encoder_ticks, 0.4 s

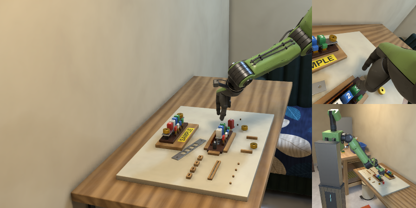R joints -16 40 96 -91 120, 295 -510 924, 9 -10 -99, -36 -93 6, 17, tips 15 24 124, 16 69 126, 6 43 74, -10 41 66. Torso joints 899. Base. Camera 1128 653 1491, -41 -85 -34, -89 45 -5
1865,2502,3137,1008,3419,17,15,24,124,16,69,126,6,43,74,-10,41,66,899,0,0,2048

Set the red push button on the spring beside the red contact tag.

1675,2607,3186,1238,3335,17,15,24,124,15,70,126,6,43,74,-10,41,66,899,0,0,2048
